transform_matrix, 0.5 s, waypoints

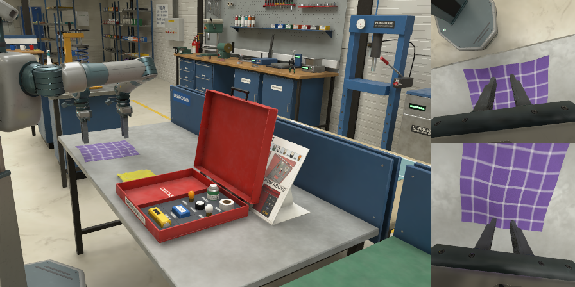R 644 -148 897, 0 0 -100, 62 78 0, 35. L 475 -19 897, 1 0 -100, 63 77 0, 35. Base. Camera -1022 -1390 1513, 88 37 -31, 39 -92 2
right matrix: -0.781 0.625 0.003 0.644 0.625 0.781 0.000 -0.148 -0.002 0.002 -1.000 0.897; gripper: 0.035
left matrix: -0.773 0.634 0.006 0.475 0.634 0.773 -0.005 -0.019 -0.008 0.000 -1.000 0.897; gripper: 0.035
base: 0.000 0.000 0.000

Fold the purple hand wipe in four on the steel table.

right matrix: -0.767 0.641 0.001 0.643 0.641 0.767 0.001 -0.162 0.000 0.002 -1.000 0.897
left matrix: -0.773 0.634 0.006 0.476 0.634 0.773 -0.005 -0.022 -0.008 -0.001 -1.000 0.898
base: 0.000 0.000 0.001
